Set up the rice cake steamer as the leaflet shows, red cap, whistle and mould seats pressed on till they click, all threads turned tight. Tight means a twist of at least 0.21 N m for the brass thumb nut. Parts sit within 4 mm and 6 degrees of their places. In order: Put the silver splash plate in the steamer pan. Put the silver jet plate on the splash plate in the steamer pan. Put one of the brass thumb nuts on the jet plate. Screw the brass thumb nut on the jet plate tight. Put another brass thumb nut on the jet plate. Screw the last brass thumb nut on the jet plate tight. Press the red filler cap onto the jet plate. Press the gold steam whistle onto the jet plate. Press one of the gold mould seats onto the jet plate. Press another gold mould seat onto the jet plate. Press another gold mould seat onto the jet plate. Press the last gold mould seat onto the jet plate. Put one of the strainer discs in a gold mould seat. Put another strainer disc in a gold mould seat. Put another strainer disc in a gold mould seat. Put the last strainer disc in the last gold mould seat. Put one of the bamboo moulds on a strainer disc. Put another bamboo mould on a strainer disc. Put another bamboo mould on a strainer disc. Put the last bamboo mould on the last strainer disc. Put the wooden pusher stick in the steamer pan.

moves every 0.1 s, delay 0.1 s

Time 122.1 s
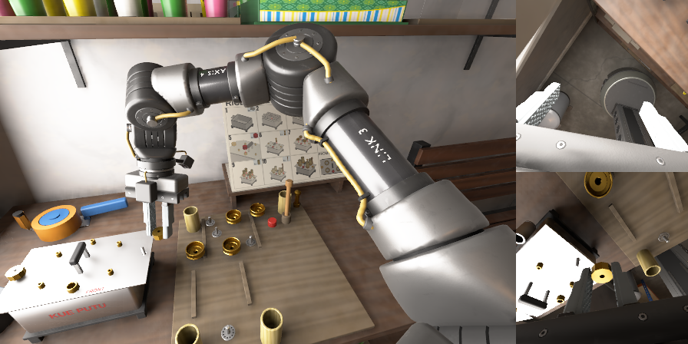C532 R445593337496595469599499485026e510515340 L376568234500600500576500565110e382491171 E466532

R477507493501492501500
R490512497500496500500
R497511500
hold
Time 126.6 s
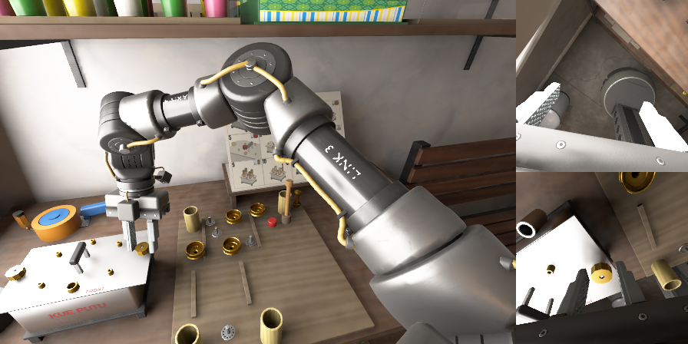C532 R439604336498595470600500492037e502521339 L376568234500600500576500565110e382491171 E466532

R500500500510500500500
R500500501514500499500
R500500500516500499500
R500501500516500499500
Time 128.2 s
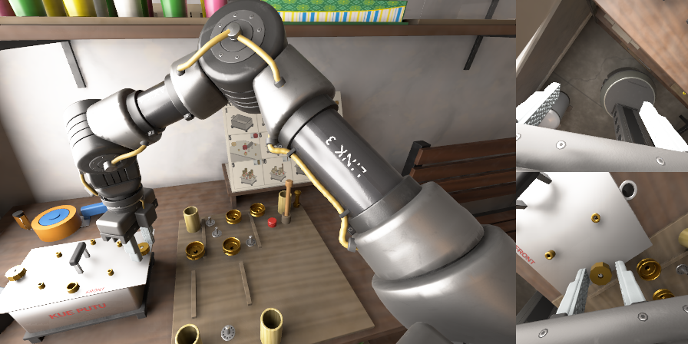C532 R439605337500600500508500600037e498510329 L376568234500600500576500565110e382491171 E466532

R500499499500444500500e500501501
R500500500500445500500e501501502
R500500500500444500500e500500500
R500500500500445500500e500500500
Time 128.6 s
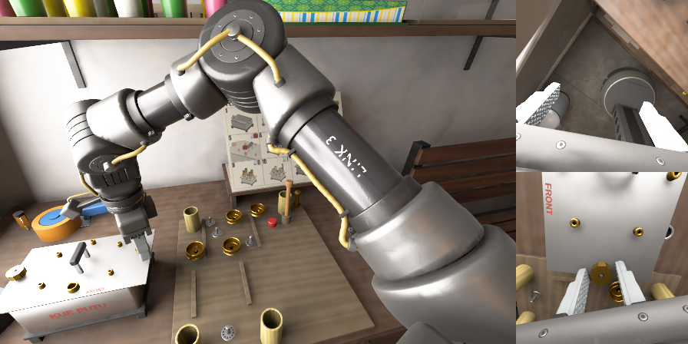C532 R439605337500600500428499570037e498510329 L376568234500600500576500565110e382491171 E466532

R500500500500444500500e500499499
R500499500500448500500
R501500500500467500500
R501500500500487500500
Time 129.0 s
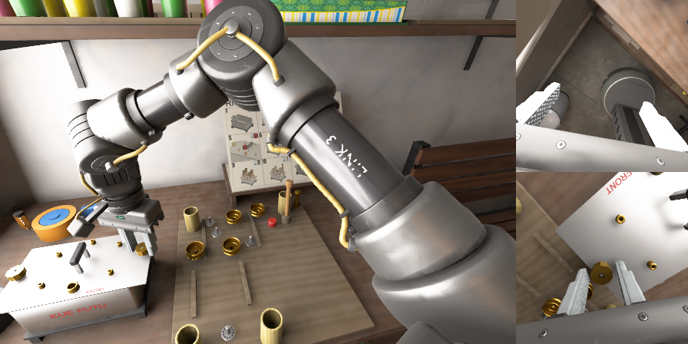C532 R439605337500600500401500512037e498509328 L376568234500600500576500565110e382491171 E466532

hold
R500500500500500500463
R500500500
hold
hold
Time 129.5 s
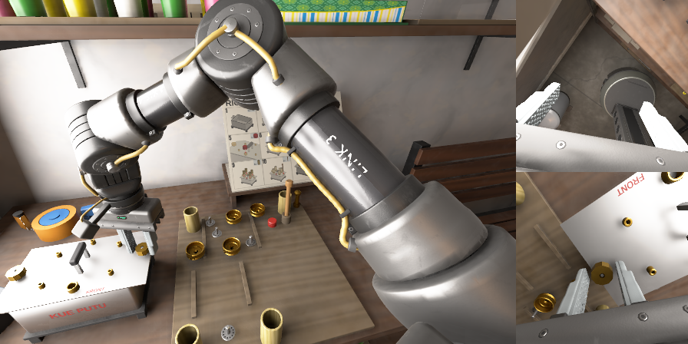C532 R439605337499600500400499507032e498508328 L376568234500600500576500565110e382491171 E466532

hold
hold
R501500500500504500500
R501500500500522500500
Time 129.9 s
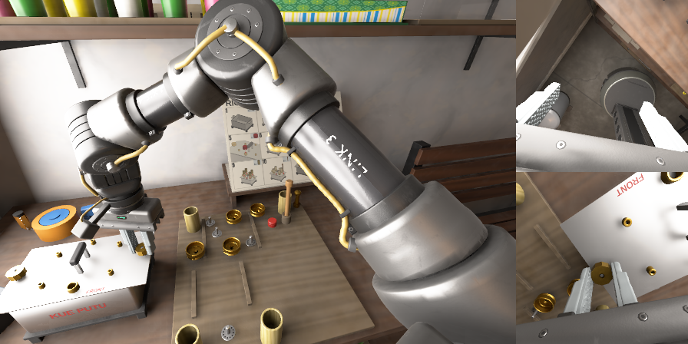C532 R439605337499600500400499509026e498509328 L376568234500600500576500565110e382491171 E466532

R501500500500541500500
R501500500500552500500
R500500500500555500500
R500500500500555500500
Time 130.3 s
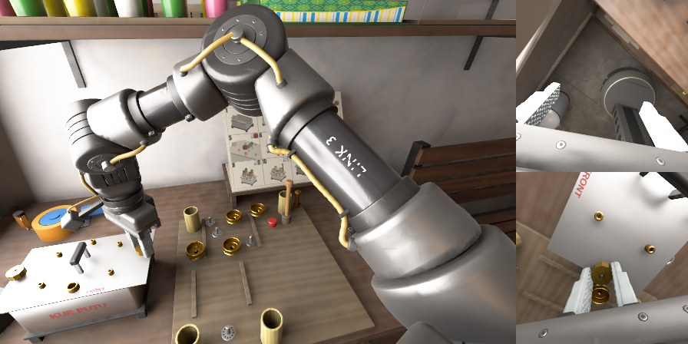C532 R439605337500600500420500561026e499511330 L376568234500600500576500565110e382491171 E466532

R500500500500555500500
R500500500499554501500
R500500500500555501500
R500500501500556500500
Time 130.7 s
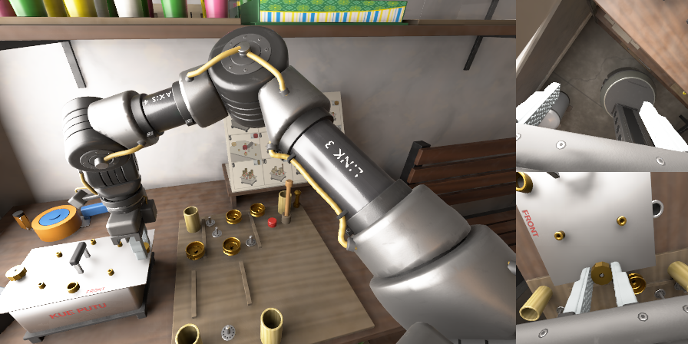C532 R439605337500600500485500599026e499516334 L376568234500600500576500565110e382491171 E466532

R500500501499556500500e500509505
R500500501500555500500e501503502
R500500501500555501500e501498500
R500500501500554501500e501499500
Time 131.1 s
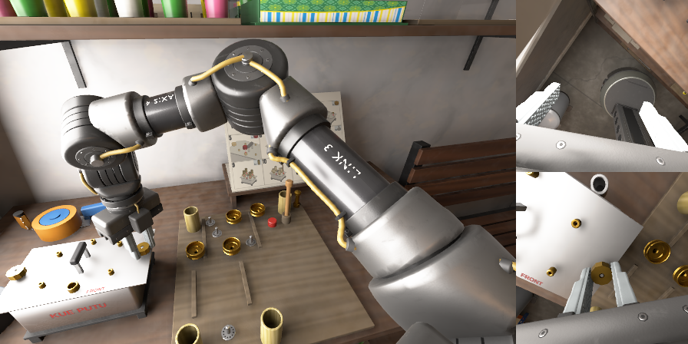C532 R439605337500600500567500574026e499520336 L376568234500600500576500565110e382491171 E466532

R500500501500555500500e500500500
R500500502500555500500e500502501
R500500502500555500500e500498499
R500500502500555500500
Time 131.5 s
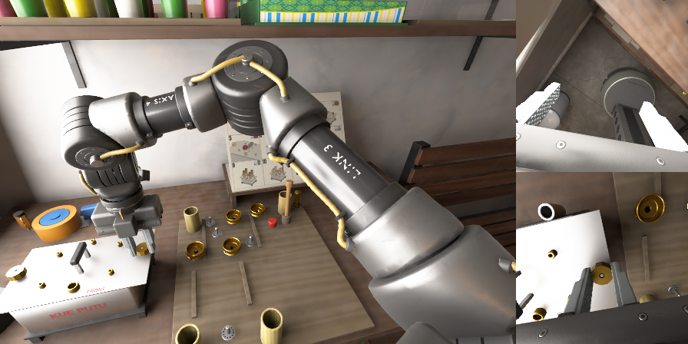C532 R439605337500600500599500516026e499520336 L376568234500600500576500565110e382491171 E466532

R501500502500555500500e501499500
R501500502500555500500e501501501
R501500502500555500500e501497499
R501500502500555500500e501499500
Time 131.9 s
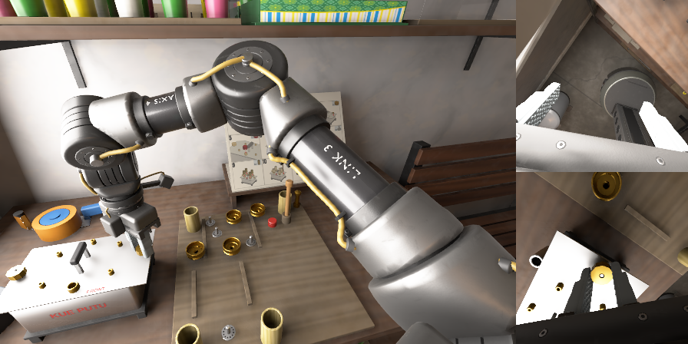C532 R439605337500600500575500434026e499520337 L376568234500600500576500565110e382491171 E466532

R502500502500555500500e501497499
R502500502500555500500e501500501
R502500502500555500500e501499500
R502500501500555500500e500498499
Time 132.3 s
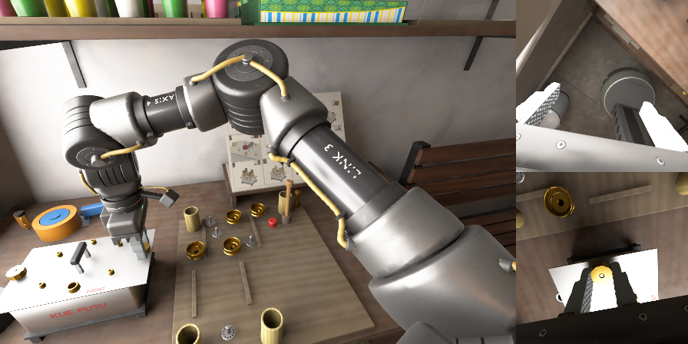C532 R439605337499600500507500400026e500520336 L376568234500600500576500565110e382491171 E466532

R502500501500555500500e500500500
R502500501499554500500
R502500501499551500500
R501500501500533500500
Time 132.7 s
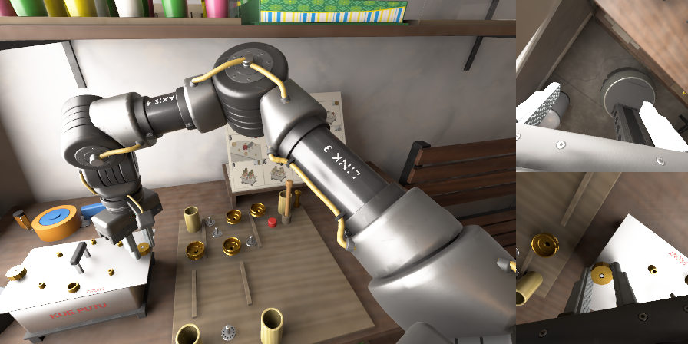C532 R439605337500600500436500423026e499522337 L376568234500600500576500565110e382491171 E466532

R501500500500513500500
hold
R501500500500500500500
hold
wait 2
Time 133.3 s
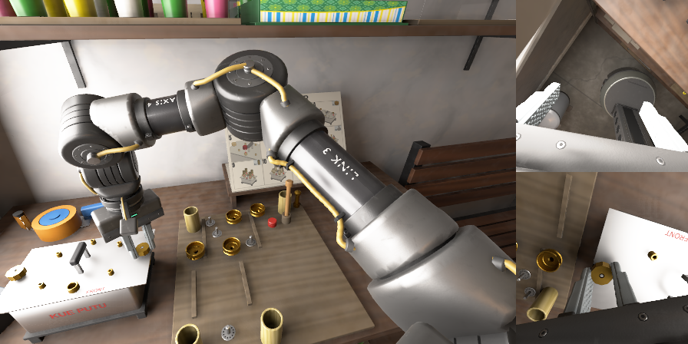C532 R439605337500600500427500431026e499523338 L376568234500600500576500565110e382491171 E466532

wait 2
R501500500500500500512
Re501497499
R501500500
hold
R500500500500494500500
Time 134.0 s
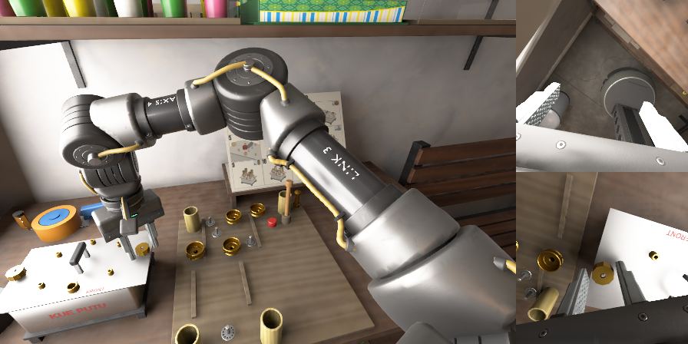C532 R439605337500600501427500431038e499522337 L376568234500600500576500565110e382491171 E466532

R500500500500475500500
R500499500500455500500
R500499500500445500500e500487493
R500499499500444500500
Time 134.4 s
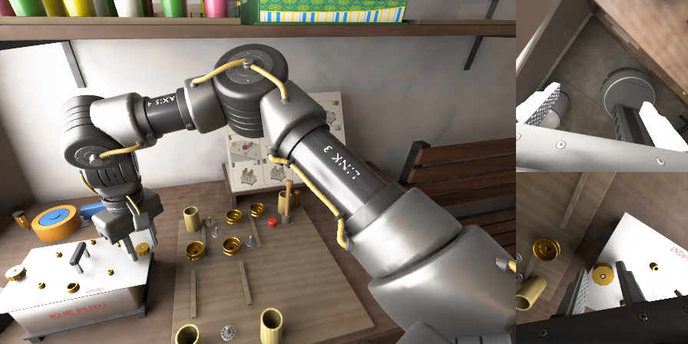C532 R439605337500600500462500408038e499519336 L376568234500600500576500565110e382491171 E466532

R500500499500443500500
R500500500500443500500e500487491
R500500501500443500500
R501499500501442500500
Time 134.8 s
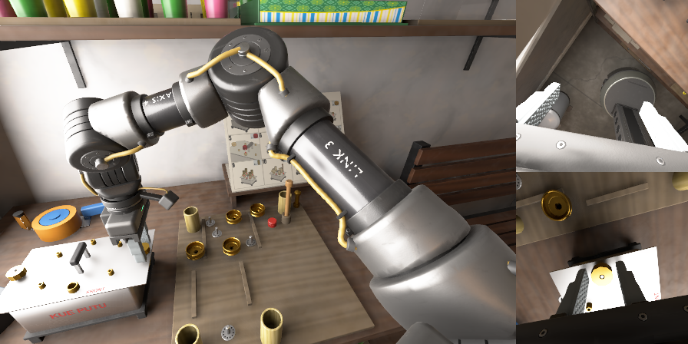C532 R439605337500600500540500409038e499514332 L376568234500600500576500565110e382491171 E466532

R500499500501443500500
R500500500500443500500
R500500500500443500500
R501500500500443500500e500497498
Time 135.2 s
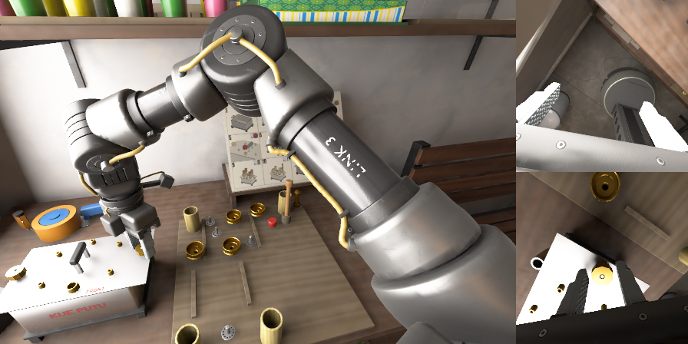C532 R439605337500600500594500467038e498510329 L376568234500600500576500565110e382491171 E466532

R500499500500444500500e501501501
R500500500500443500500e501501502
R500500500500443500500e500500501
R500500500501443500500e500500501
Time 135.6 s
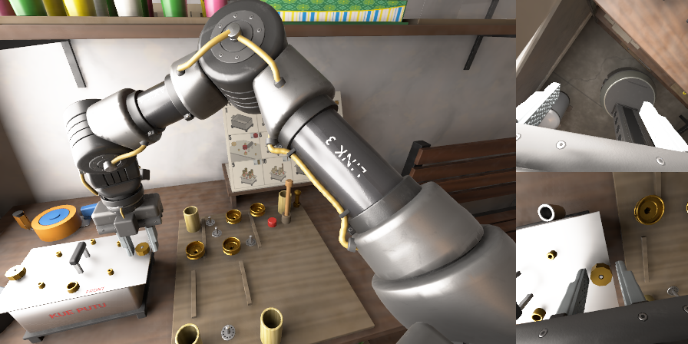C532 R439605337500600500593500536038e498510329 L376568234500600500576500565110e382491171 E466532

R500500500501443500500e501500500
R500500500500443500500e501500500
R500500500500443500500
R500500500500444500500e500499499
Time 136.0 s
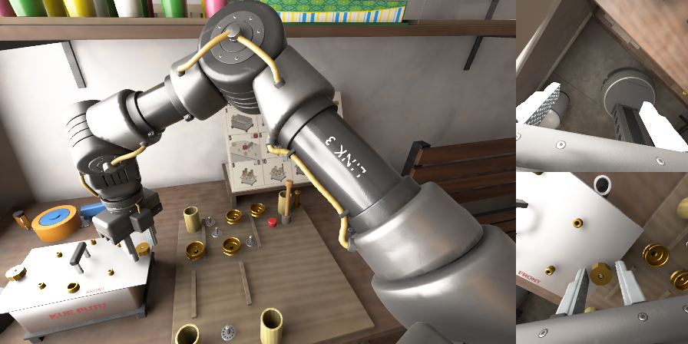C532 R439605337500600500538500592038e498510329 L376568234500600500576500565110e382491171 E466532

R500499500500444500500e501502502
R500500500500444500500
R500500500500443500500e500500500
R501500500500442500500e501502502
